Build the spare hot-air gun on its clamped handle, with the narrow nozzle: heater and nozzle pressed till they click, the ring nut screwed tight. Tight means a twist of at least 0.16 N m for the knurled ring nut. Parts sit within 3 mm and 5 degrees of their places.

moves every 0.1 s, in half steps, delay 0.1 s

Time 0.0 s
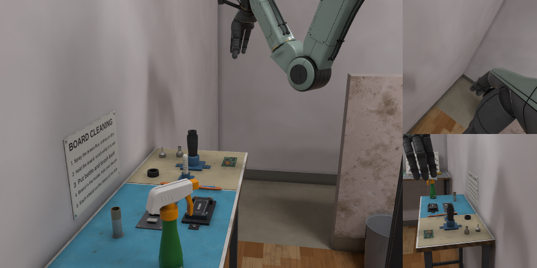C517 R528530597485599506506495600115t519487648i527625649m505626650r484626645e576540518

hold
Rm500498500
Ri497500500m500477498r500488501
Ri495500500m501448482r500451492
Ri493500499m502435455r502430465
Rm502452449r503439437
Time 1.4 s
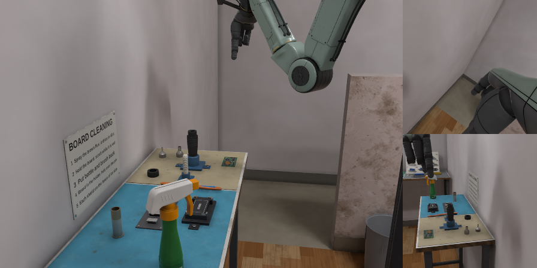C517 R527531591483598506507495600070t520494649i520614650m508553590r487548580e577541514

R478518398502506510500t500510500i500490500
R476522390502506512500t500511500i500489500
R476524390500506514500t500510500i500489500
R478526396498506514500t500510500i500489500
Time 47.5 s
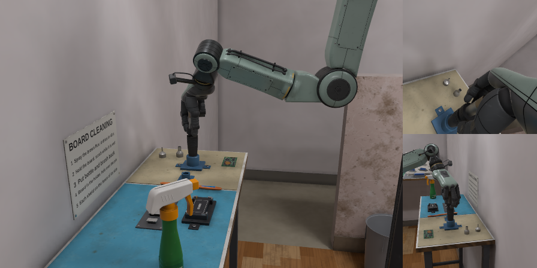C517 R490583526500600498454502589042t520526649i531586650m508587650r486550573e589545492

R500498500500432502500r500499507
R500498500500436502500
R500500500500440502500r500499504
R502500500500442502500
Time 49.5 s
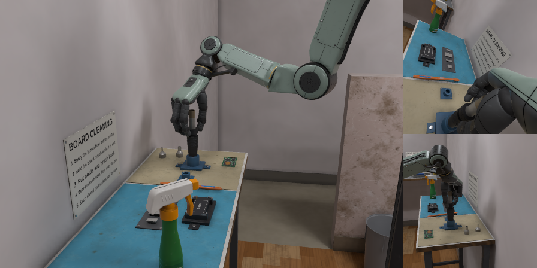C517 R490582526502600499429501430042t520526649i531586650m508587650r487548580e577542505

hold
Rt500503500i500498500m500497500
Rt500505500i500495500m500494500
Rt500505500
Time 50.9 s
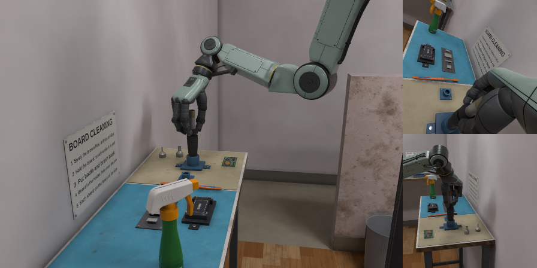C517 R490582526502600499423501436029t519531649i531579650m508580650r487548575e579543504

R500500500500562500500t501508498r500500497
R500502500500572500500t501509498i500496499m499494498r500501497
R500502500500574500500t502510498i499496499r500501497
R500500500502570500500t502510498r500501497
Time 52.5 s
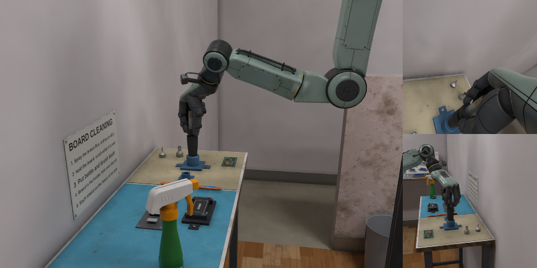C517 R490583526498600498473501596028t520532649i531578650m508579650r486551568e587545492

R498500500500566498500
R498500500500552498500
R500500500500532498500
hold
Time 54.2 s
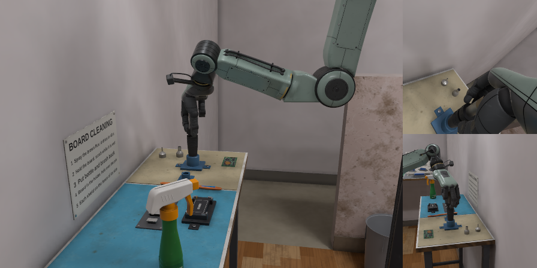C517 R490583526500600498465501593041t519526649i531585650m508587650r487549571e590545492

R500500500500432502500i500501500r500499506
R500500500500436502500r500499504
R500500500500440502500
R500500500500442502500
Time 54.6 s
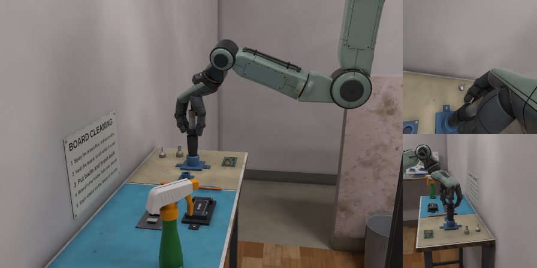C517 R490583526501600498420502559041t519526649i531586650m508586650r487549579e597546491

R500498500500442502500r500500501
R500498502498442502500
R500500502498442500500
R500500500500442500500
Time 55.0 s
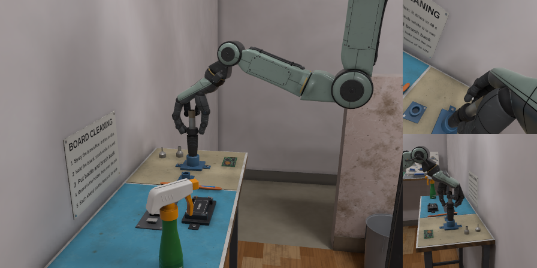C517 R490583526501600498403501524041t519526649i531586650m508586650r487549580e596546492

R500502500500440500500
R502500500498436500500
R500500502498432500500
R500500502500426498500
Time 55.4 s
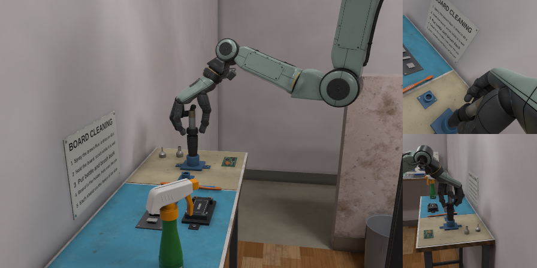C517 R490583526501600499403501476041t519526649i531586650m508586650r487549580e588545498

R500500502500428498500
R500500500498442498500
R500500500498460498500
hold
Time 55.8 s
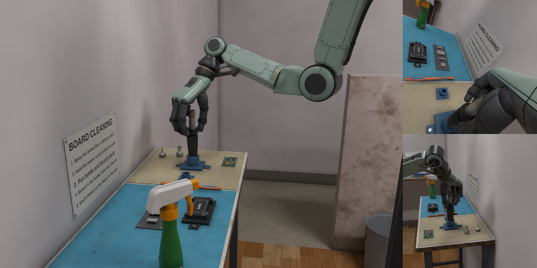C517 R490583527502600500426501433041t519526649i531586650m508586650r487549580e578543505

R500498500500496500500
hold
hold
Rt500504500i500497500m500496500
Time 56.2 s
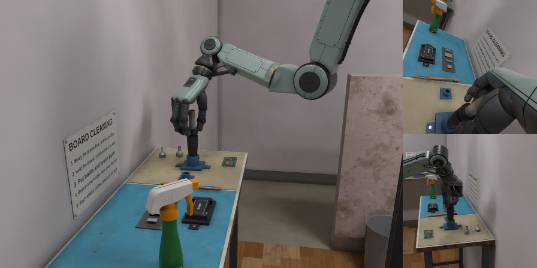C517 R490583527502600500429501430041t519526649i531586650m508586650r487549580e577543505

Rt500506500i500495500m500494500
hold
Rt500505500i500495500m500494500
Rt501500500i500495500m500494500
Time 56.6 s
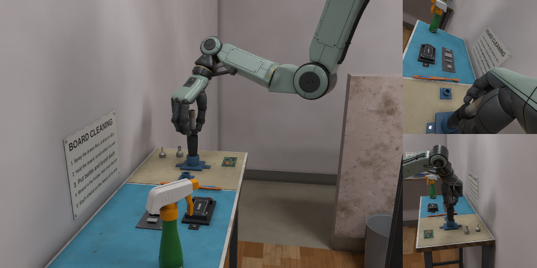C517 R490583527502600500429501430030t519531649i531580650m508580651r487549580e577543505

Rt500499500i500495500m500499500
Rt501503499i500499500m500498499
Rt501509498i499499499m500497498r500500498
Rt501510498i499499499m500496498r500500496
Ri499498499
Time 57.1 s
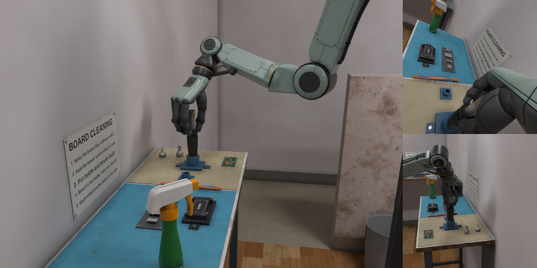C517 R490583527502600500429501430028t519532649i531580650m508579650r487549578e577543505

R500500500500510500500r500500496
R500500500500528498500r500500497
R500500498500548500500i500497500m500495499r500500497
R500500498500566500500r500501497
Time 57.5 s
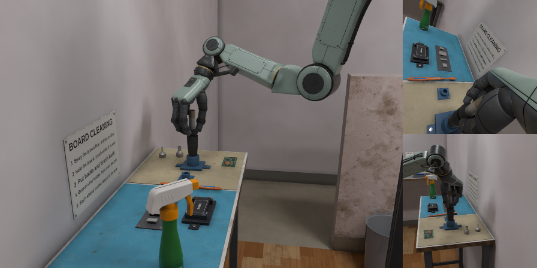C517 R490583527502600499412501452028t519532649i531579650m508579650r487549573e582544502

R500500500502574500500t501509498i500497499r500501497
R500502498502572500500t501510498i499496499m500494498r500501497
R500502498502568502500t501511498r500501497
R500500500502564502500r500501497
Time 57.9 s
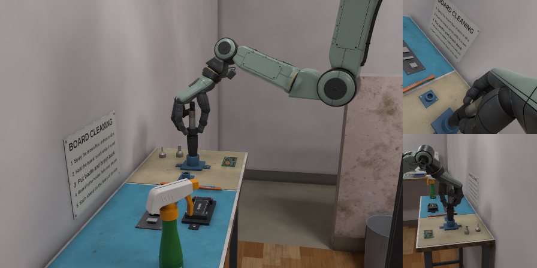C517 R490583526501600498400502504028t518532649i531579650m508579650r487550569e593546494

R500500500500562500500r500501498
R500502500500560500500r500501498
R500502498502558500500
R500500498502558500500
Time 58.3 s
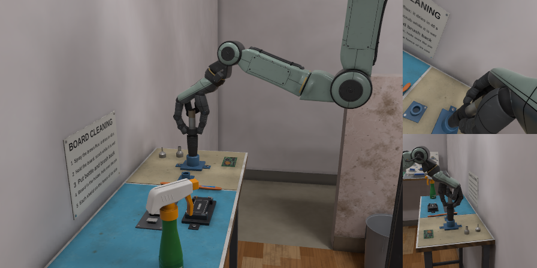C517 R490583526500600498412501548028t518532649i531579650m508579650r486551567e598546491

R498502500502558500500
R498502500500560500500
R498500500500562500500
R498502500500566498500
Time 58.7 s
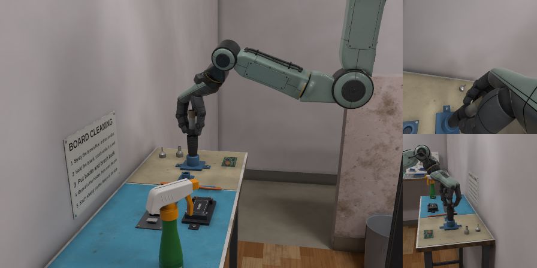C517 R490583526499600498444501583028t518532649i531579650m508579650r486551567e595546492

R498502500500570498500
R498502500500574498500
R498502500500576498500
R498500500500566498500
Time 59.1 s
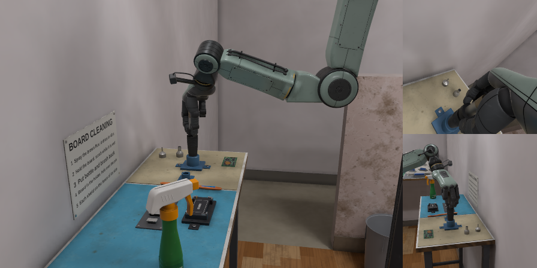C517 R490583526497600499497501600028t518532649i530579650m508579650r486551567e582545492

R498500500500550496500
R498500500500526496500
R498500500500508498500t503511498
hold
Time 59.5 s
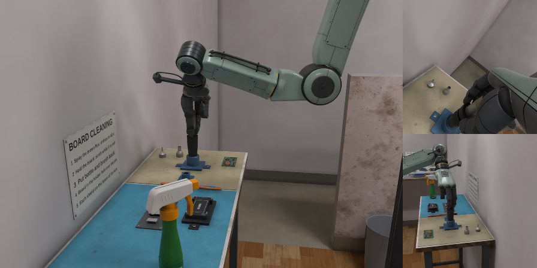C517 R490583526498600500514501599028t518532649i530579650m508579650r486551567e575543492

hold
Rt501505499i500498499m500497499
R498502502500498500500t499500500i500499500m500499500
R498500502500496500500t499499500i500501500m500501500
R498500500498490500500
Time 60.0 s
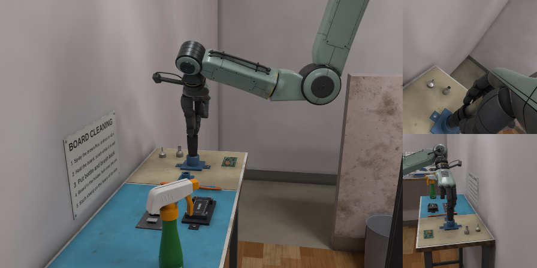C517 R490583527498600500513501599029t518531649i531579650m508579650r486551567e575543492

R500502500498476500500t500499500i500502500m500502500
R500502500500458500500i500502500
R502500500500440500500t501495500i500505500m500505500r500500501
R502500500500430500500t501494499i500505500m500507499r500498506
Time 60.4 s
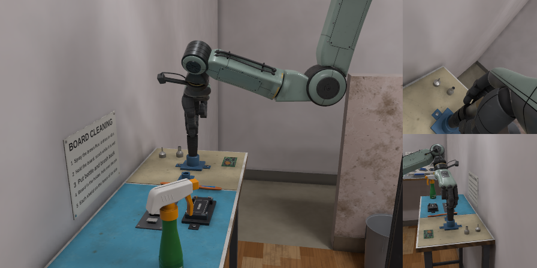C517 R489583527499600498482502598034t518528649i531582650m508582651r486551567e583545492

R502500500500428500500t501495499m500505499r500497508
R502500500500428502500t501499500i500502500r500497508
R502500500500432502500t501501500m500499500r500499507
R500500500500438502500t501502500
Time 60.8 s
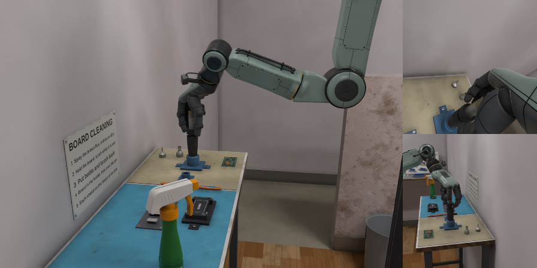C517 R490583527500600498439502579043t519524648i531586650m508587650r487548576e595546492

R500500500500440502500
R502500500498442502500t500501500r500500501
R500500500498442500500r500500501
R500500500500442500500
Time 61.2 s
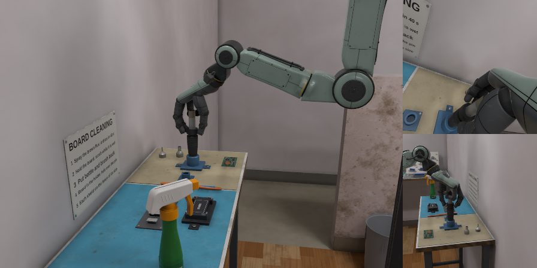C517 R490583526501600498407502538041t519526648i531586650m508586650r487548579e597546492

R500500500500442502500
R500500500498442500500
R502500500498438500500
R500500502498434500500
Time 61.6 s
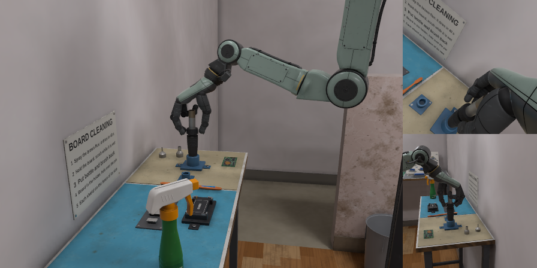C517 R490583526501600499400501492041t519526648i531586650m508586650r487548580e592546494

R500502502500430498500
R500500502500426498500
R500500500498432498500
R500500500498444498500
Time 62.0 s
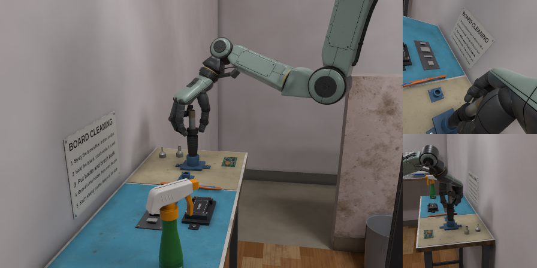C517 R490583527502600500418501442041t519526648i531586650m508586650r487548580e581544503

R500500500498464498500
hold
hold
R502500500500500500500
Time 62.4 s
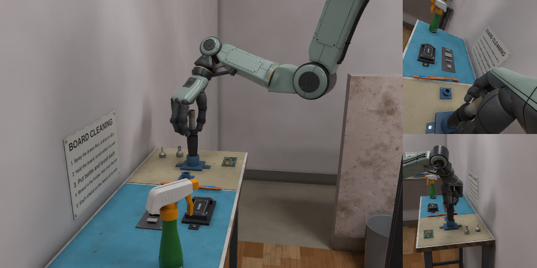C517 R490583527502600499429501430041t519526648i531586650m508586650r487548580e577542505

hold
hold
Rt500503500i500496500m500496500
Rt500504500i500495500m500495500
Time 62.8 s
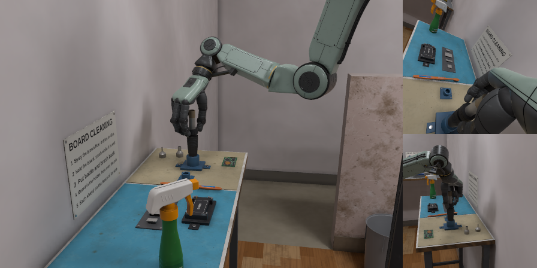C517 R490583527502600499429501430038t519527648i531584650m508584650r487548580e577542505

Rt500504500i500495500m500495500
Rt500504500i500495500m500495500
Rt500503500i500495500m500495500
Rt500499500i500499500m500499500
Rt500503499i500499499m500499499r500500499
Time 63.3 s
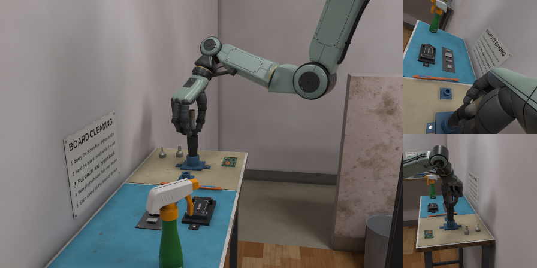C517 R490583527502600499429501430031t519530648i531580650m508580650r487548579e577542505

Rt501507499i499497499m500498499r500500497
Rt501510498i499495499m500496498r500500496
hold
R500500500500514500500t501509498i500494498m500494498r500500496
R500500500500532500500
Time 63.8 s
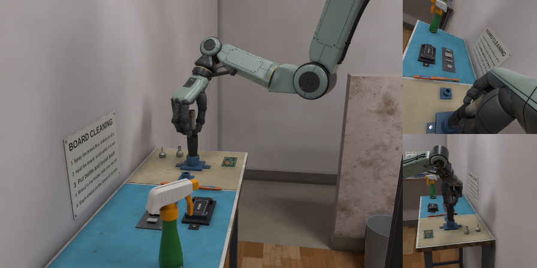C517 R490583527502600499424501436029t519531648i531579650m508579649r487548574e578543505

R500500500500552500500i499494499r500500497
R500500500502568500500i499495499m500495499r500501497
R500498498502574500500
R500500498500572500500r500501497
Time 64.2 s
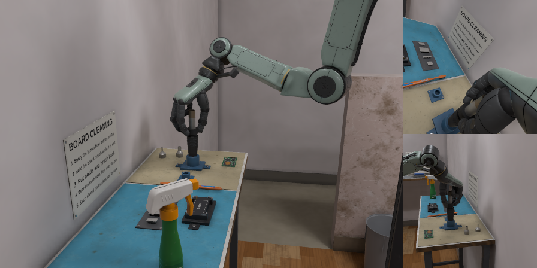C517 R490583527503600498403502474029t519531648i531579650m508579650r487549571e588545497

R500500500500568502500
R500500500502564502500t502510498r500501497
R500500498502562500500
R500500498502560500500
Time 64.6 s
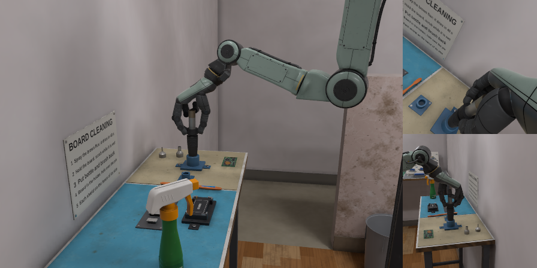C517 R490583527501600497403502524029t519531648i531579650m509579650r486550568e596546492

R500500500502558500500r500502499
R500500500502558500500
R498500498502560500500
R498500498500560500500
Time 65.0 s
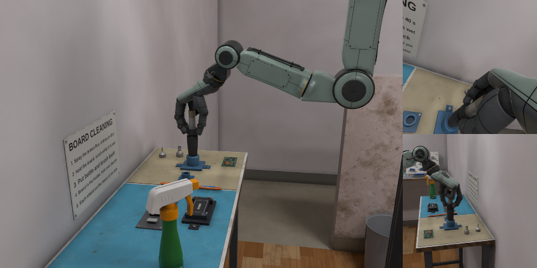C517 R490583527500600498427501569029t519531648i531579650m509579650r486552567e597546491

R498500500500562500500
R498500500500566498500
R498500500500570498500
R498500500500576498500
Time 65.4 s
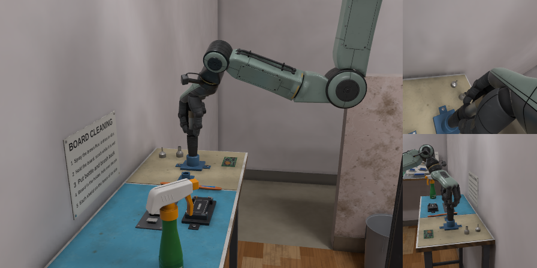C517 R490583527498600498465501594029t519531648i531579650m509579650r486552567e589545492

R498500500500574498500
R496500500502562498500
R496500500500546498500
R498500500500524498500
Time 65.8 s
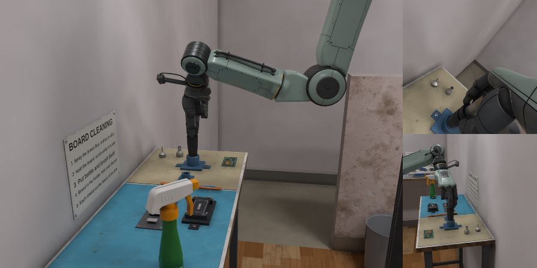C517 R490583527498600499511501599029t518531648i531579650m508579650r486552567e576543492

hold
Rt504510498m499495498
hold
Rt502507499i499497500m500497499
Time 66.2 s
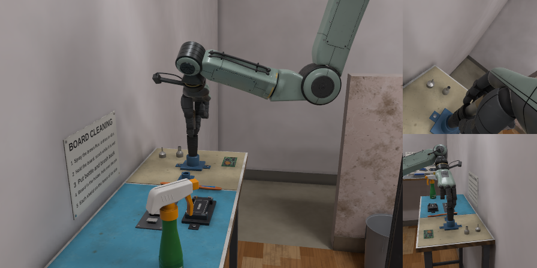C517 R490583527498600500514501599029t519531648i531579650m508579650r486552567e575543492

R498500500498498500500t500502500i500499500m501499500
Rt499500500i500501500m501501500
R498500500500496500500t499499500
R498500500500488500500i500501500m500501500
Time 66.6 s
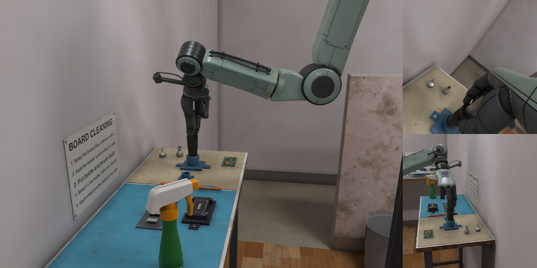C517 R489583527498600499512501599032t518529649i531580650m509580650r486552567e575543492

R498500500500472498500t500499500i500501500m500501500
R500500500500454500500t500496500i500504500m500504500
R502502500498438500500t500495500i500504500m500505500
R502500500500428500500t500497500
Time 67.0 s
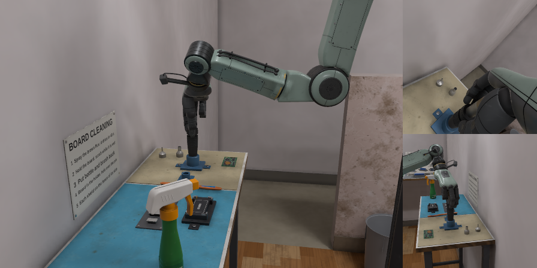C517 R489583527500600498473502596039t518526649i531584650m509585650r486552567e584545492

R502500500500426502500t501500500i500503500m500503500r500498505
R502500500500428502500r500496508
R502500500500434502500r500497509
R500500500498438502500r500499507
